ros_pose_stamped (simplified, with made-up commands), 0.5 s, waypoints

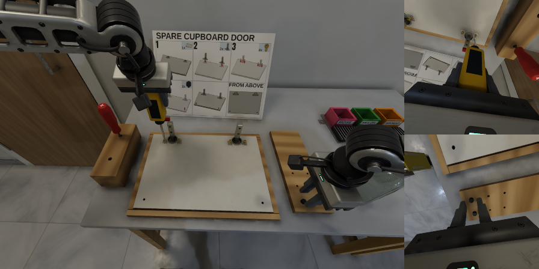R 273 -267 893, 0 0 -100, 100 -1 0, 25. L 477 124 1032, 35 0 -94, 2 100 1, 42. Base. Head 0 50. Camera 116 0 1321, 64 0 -76, 0 -100 0
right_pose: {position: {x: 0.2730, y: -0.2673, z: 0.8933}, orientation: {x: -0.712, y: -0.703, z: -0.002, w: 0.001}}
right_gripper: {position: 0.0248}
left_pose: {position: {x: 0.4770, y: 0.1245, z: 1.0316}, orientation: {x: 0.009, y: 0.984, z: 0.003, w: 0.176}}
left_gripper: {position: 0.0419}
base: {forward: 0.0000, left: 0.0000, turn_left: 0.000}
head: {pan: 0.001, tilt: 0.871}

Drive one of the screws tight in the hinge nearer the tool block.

right_pose: {position: {x: 0.2735, y: -0.2672, z: 0.8931}, orientation: {x: -0.712, y: -0.702, z: -0.002, w: 0.001}}
left_pose: {position: {x: 0.4770, y: 0.1247, z: 1.0239}, orientation: {x: 0.009, y: 0.985, z: 0.001, w: 0.174}}
left_gripper: {position: 0.0319}
base: {forward: 0.0000, left: 0.0000, turn_left: 0.001}
